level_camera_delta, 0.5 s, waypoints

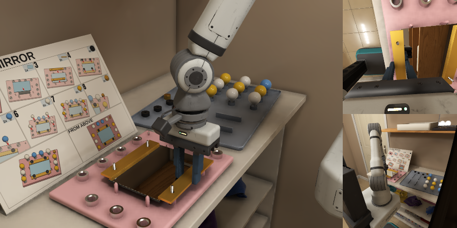R 35 423 629, -1 100 1, -84 -1 55, 29. Base. Camera 475, 0 41 91, 100 0 0

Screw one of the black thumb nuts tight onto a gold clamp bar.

R500490500499500499510 B500500500
